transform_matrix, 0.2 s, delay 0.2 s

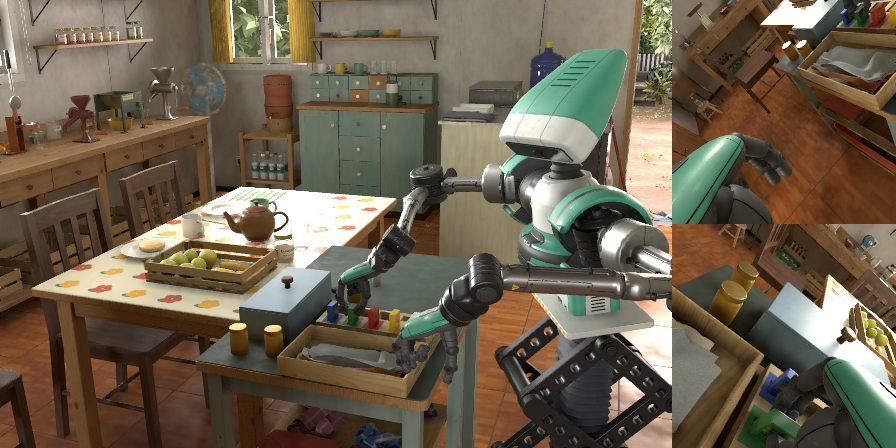R 513 -119 879, 4 -2 -100, 91 -40 5, 12, tips 14 33 124, 23 60 125, 6 60 125, -10 43 56, -22 41 51. L 412 417 1003, 0 -1 -100, -78 63 0, 57, tips 15 -11 124, 24 -83 125, 6 -83 125, -10 -40 66, -22 -39 59. Base. Camera 590 1484 1594, -2 -96 -29, -100 3 -2
right matrix: 0.404 0.914 0.044 0.513 0.915 -0.404 -0.018 -0.119 0.001 0.047 -0.999 0.879; gripper: 0.012; thumb: 0.014 0.033 0.124; index: 0.023 0.060 0.125; middle: 0.006 0.060 0.125; ring: -0.010 0.043 0.056; little: -0.022 0.041 0.051
left matrix: -0.625 -0.780 -0.004 0.412 -0.780 0.625 -0.008 0.417 0.009 -0.002 -1.000 1.003; gripper: 0.057; thumb: 0.015 -0.011 0.124; index: 0.024 -0.083 0.125; middle: 0.006 -0.083 0.125; ring: -0.010 -0.040 0.066; little: -0.022 -0.039 0.059
base: 0.000 0.000 0.000

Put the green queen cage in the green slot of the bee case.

right matrix: 0.405 0.913 0.041 0.513 0.914 -0.404 -0.019 -0.120 -0.001 0.046 -0.999 0.877; gripper: 0.017; thumb: 0.014 0.030 0.124; index: 0.024 0.063 0.125; middle: 0.006 0.063 0.125; little: -0.021 0.042 0.051
left thumb: 0.015 -0.012 0.124; little: -0.021 -0.039 0.058
base: 0.000 0.000 0.001
